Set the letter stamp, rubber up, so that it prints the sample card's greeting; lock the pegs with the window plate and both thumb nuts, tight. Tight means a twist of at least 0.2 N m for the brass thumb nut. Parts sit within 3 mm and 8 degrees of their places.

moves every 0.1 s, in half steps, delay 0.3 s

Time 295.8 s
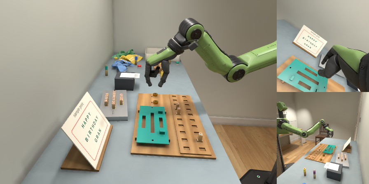C525 R515571417497600499400497507011t515528624i515565625m506543574r490540566e596563442

Rt500447487i503552485m497565538r497547547
Rt500455481i504537485m497579520r499575534
Rt498474485i505521488m500555500r499572508
Rt500491492i503509493m501524494
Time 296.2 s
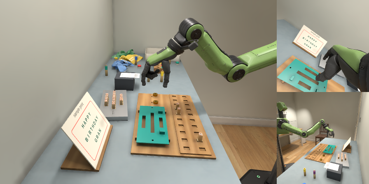C525 R515571417497600499400497507062t515500625i515598623m505557601r488544588e596563442

Rt501497496m501509495r500516493
Rr500510495
R501518498t500504504i501496504m500497504r500501502
R501550498503500500500m500496504
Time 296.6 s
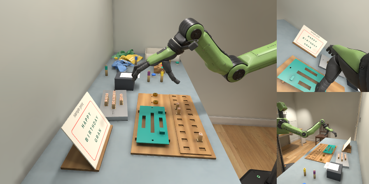C525 R515571417497600499400497507096t514465608i520629608m504627611r488623609e596563442

R500582500i500495504m500495504r500496503
R500598500t500501500i500499501m500499500
R500600500502502501500t500504502i500497501m500498501
R500596500t500501500i500499500m501500500
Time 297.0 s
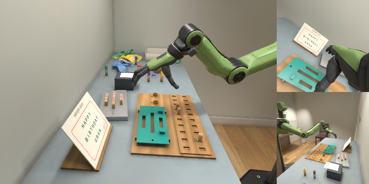C525 R515577417497600500400497506096t515468611i521626611m504626612r488626609e597565443

R500588500500500500500t500502502i500498502m500499501
R500578500t500505503i500496502m500498501
R500566500t500508505i500494503m500497502
R501556498497500500500t500497498i500501499m500501500
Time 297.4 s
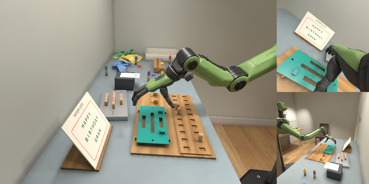C525 R515598417497600501400497507096t515470612i521623612m504624613r488625609e602575445

R501546498t500495497i500505498
R501534498
R500522500
hold
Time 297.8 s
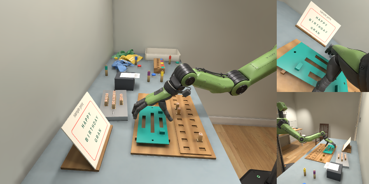C525 R515612417498600500400498507096t515473614i521620614m504623614r488625609e605580446

hold
hold
hold
hold
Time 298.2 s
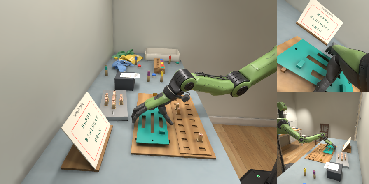C525 R515615417497600500400497507096t515470612i521624612m504624614r488625609e606582446

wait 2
Rt500503502i500495504m500495504r500495504
hold
Rt500503502i500494504m500494504r500495504
Ri500494504m500494504r500495504
Rt500501501i500494503m500495503r500495503
Rt500502501i500495503m500495503r500494503
Rt500504503i500496503m500495503r500495503
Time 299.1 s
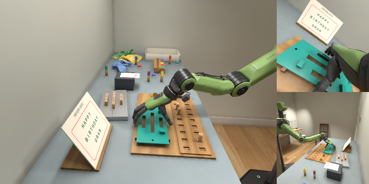C525 R515615417497600500400497507096t515473614i521619616m504619618r488620613e606582446

Rt500504503i500497502m500495503r499496503
Rt500504503i500495503m500495503r499496503
Rt500505502i500494503m500495502r500495503
Rt500504502i500494503m500495501r500494502
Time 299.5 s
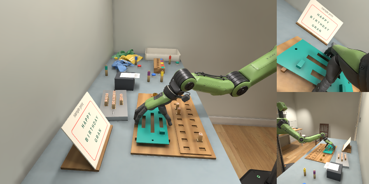C525 R515615417497600500400497507096t515476616i521613620m504612622r488613618e606582446

Ri500498501m500499500r500494501
Rt500506502i500496501m500499500r500499500
Rr500499500
R502494501i500497501r500498501
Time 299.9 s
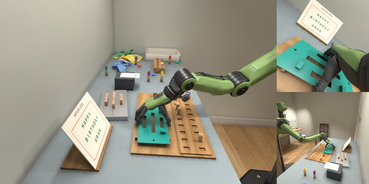C525 R515615417497600500400497507096t515480619i521609623m504608625r487608621e606582446

R500480500r500501500
R500460500503498500500
R501440496504494501500t498504501r500499500
R508432483506490499500
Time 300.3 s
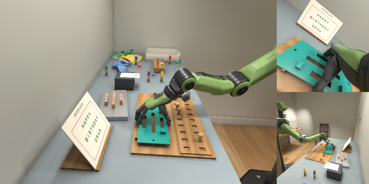C525 R515615417497600500400497507096t515481619i521609623m504608624r487608621e606582446

R517434465506484499500
R525446448504480501500
R529460439503480500500
R533472432500480500500
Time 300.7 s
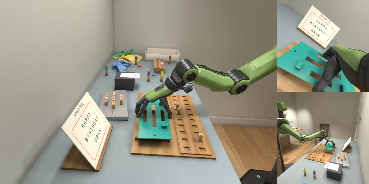C525 R515604416497600503400497503096t515481619i521609623m504609624r487609621e604579445

R535480428498480499500
R536488427498478499500
R535490426498478499500
R533494427498480499500
